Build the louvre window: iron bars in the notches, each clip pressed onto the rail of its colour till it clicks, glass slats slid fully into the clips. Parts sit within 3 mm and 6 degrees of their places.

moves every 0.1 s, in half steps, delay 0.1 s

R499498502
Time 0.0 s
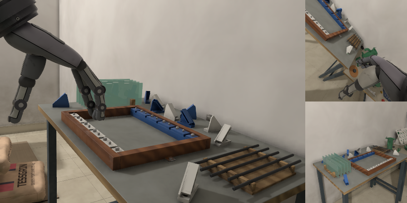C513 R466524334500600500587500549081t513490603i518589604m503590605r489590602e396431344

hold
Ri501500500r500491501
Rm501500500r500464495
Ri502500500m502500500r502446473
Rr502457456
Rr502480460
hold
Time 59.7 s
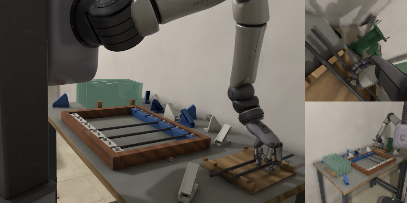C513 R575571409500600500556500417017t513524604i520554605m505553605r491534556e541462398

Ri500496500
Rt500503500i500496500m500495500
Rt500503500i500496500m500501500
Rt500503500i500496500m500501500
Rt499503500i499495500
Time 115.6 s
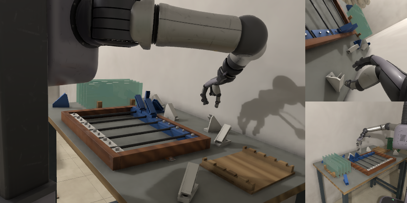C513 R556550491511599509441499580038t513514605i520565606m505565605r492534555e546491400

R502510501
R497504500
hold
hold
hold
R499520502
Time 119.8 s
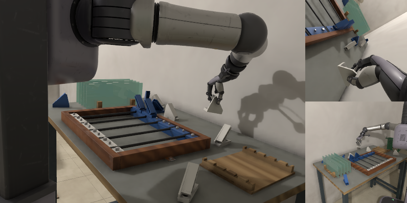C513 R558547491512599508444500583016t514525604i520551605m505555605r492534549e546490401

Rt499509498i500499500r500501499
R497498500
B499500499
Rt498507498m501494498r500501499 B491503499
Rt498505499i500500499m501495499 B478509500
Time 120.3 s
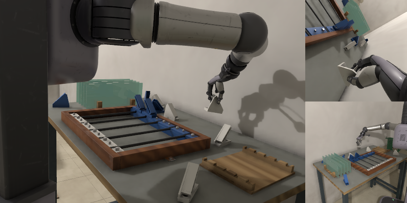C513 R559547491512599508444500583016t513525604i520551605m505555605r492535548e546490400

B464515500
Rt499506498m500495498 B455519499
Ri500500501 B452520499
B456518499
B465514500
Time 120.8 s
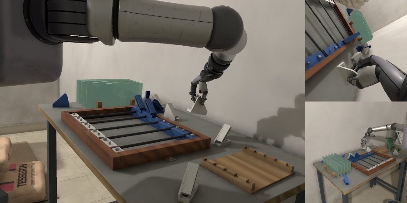C513 R539546477512599508445500583017t513525604i520552605m506556605r492536547e529489388

B479508500
hold
hold
hold
hold
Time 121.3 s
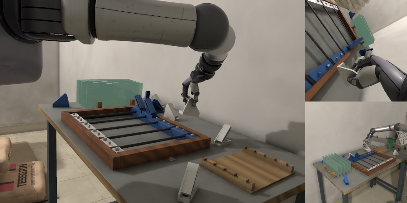C513 R533547473512599508445500583017t513525604i520552605m506556605r492536547e520490382

hold
hold
hold
hold
R472500503500510500500
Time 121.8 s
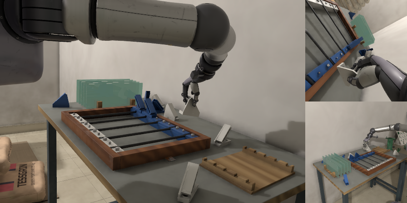C513 R533547473512599508445500583017t513525604i520552605m506556605r492536547e520490382

R444500506500520500500
R408500508498534499500
R387500509500546500500e500464490
R373500511500552500500t501507498i499498499m499493498e498466506
R370500511502554501500t501509498i499497499e495476522
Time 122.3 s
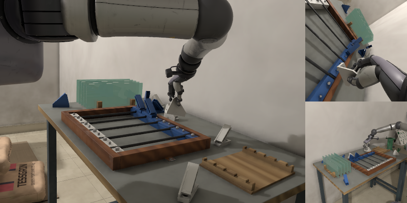C513 R517547474514599504464501593017t513525604i520552605m506556605r492536547e521485380

R369500513502556501500e493490541
R369502513502558501500t500510497m500492497e489500558
R368500514504560501500e479506583
R367498516503560500500e470508601
R365498514503560500500
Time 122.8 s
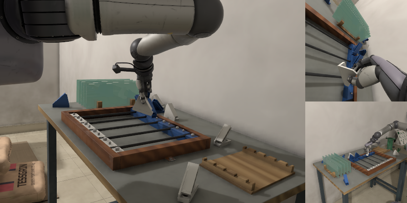C513 R488548477514599498506501600016t514525604i520551605m505555605r492536547e519483390

R365500514502560501500
R363502513502560501500
R365502512502562501500
R365500512500560500500e391528620
R368502511500558500500t498510497
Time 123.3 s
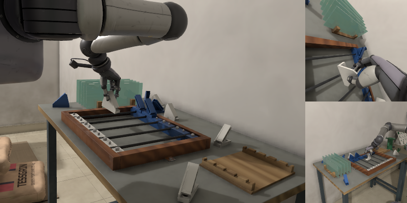C513 R456549480511599492554500584016t514525604i520551605m505555605r492536547e500486423

R377504509500554500500e376518590
R388506508501548498500e377498573
R409510504501540498500
R428514503500530500500
R455520502500520500500
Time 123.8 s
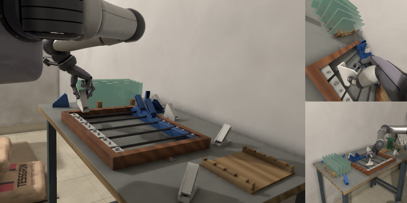C513 R434550482509599489579500562016t513525604i520551605m505555605r492536547e478488437

R478520502
R492514501t499508498m500493497e481482508
Rt499506499i501500500e490478502
hold
Rm500494498
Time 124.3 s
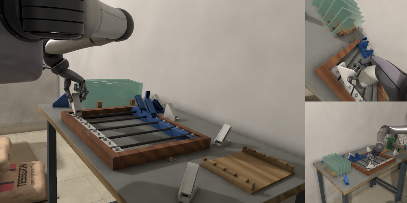C513 R429554483508599488582500557016t513524604i520551605m505555605r492536547e470488440

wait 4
R500500500
hold
hold
R500500500
hold
hold
R498500499494498501500
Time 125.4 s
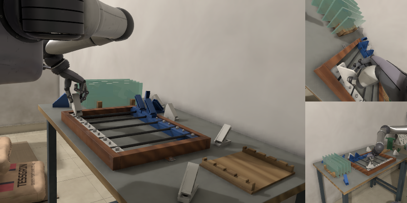C513 R430554483508599488582500557016t513524604i521551605m505555605r492536547e470488440

R498502499490494500500
R497504500486492499500
R499504502484490497500
R499504502483490499500
R497504500483490499500
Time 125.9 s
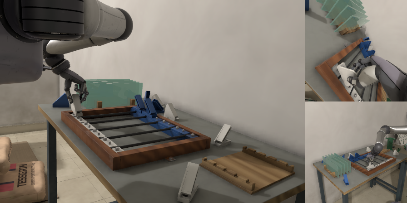C513 R430555483510597480580505560016t513524604i521551605m505555605r492536547e469488440

R497504500484490500500
R496506502486492499500
R499508502490494500500
R498512499t500507498i499500500
R500514500498498499500
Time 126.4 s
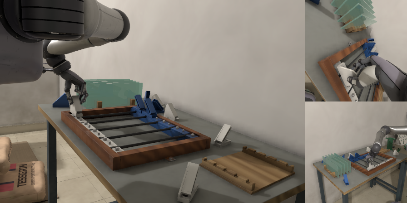C513 R429556483511595470576511564016t513524604i521551605m505555605r492536547e467489441

R500512500
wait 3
Rt500510498i500499500m500493498
Rt501511497i500498499m500493497
hold
hold
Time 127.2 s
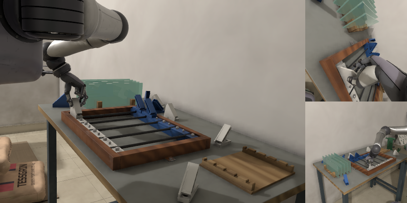C513 R429558483512595470575511565017t513524604i520551605m505555605r492536547e467490441

Rt500506499m500496499
Rt500499500i500500501m500500501
Rt500498500i500502500m500501500
Rt500497500i500504500m500503500
Rt500497500i500505500m500504500
Rt500492500i500510501m500509500r500499502
R498500499i500510501m500507500r500499504
Ri500508500r500499504
Rr500499505
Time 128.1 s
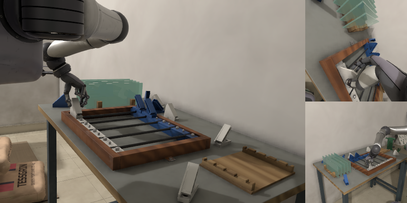C513 R429558483512595470575511565033t513516604i520561606m505563605r492535549e467490441

Rr500499504
Rr500499504
hold
R500498497503500503500
R504498495509502505500
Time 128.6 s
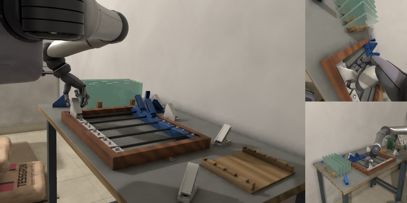C513 R429558483512595470575511565038t513514604i520564605m505565605r492534555e467490441

R505496494512504507500
R505496494515504510500
R505496494517504511500
R503496493518504509500
R505496491518504509500e531502494
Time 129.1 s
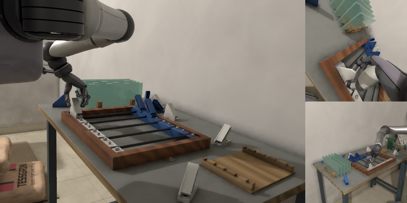C513 R430558482506597478576510564038t513514604i520564605m505565605r492534555e471489440

R505496491518504509500
R503498493517504511500
R505498494515504510500
R506498492517504508500
R506496492518504509500
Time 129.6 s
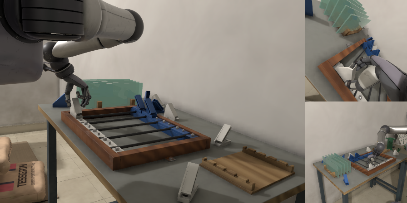C513 R431558481498600492578507563038t513514604i520564605m505565605r492534555e478489437

R505496491518504509500
R503496493517504511500
R503498493517504511500
R503498493517504511500
R503498493517504508500
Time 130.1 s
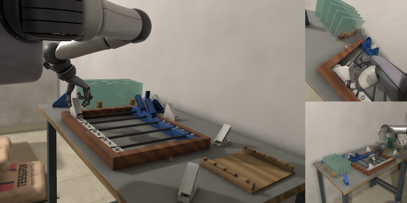C513 R432557480490599506579504561038t513514604i520564605m505565605r492534555e483488435

R503498493517504508500
R503498493518504509500e520510488
R503498493517504511500
R505498491517504511500
R505498494518504509500
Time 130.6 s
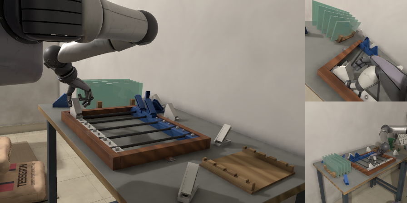C513 R433557479483597519581502559038t513514604i520564605m505565605r492534555e488489432

R505498494518504509500
R503498493517504508500
R509500495515504510500
R517500501514504508500
R524504509511502506500
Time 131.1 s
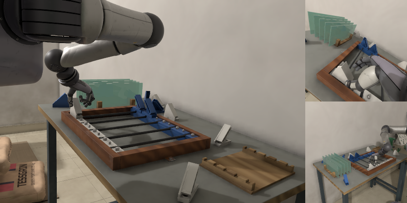C513 R434556478477591533582501557038t513514604i520564605m505565605r492534555e493491429

R529510515
R523518516
R511524514
R500528510
R494534511
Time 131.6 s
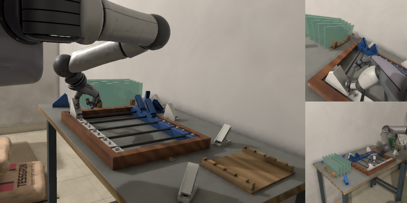C513 R439558481475589537583500556040t513512604i520564605m505565605r492534555e495492427

R493536512t499502500
R493536515
R493536515t498503501
hold
R494528513t498503502
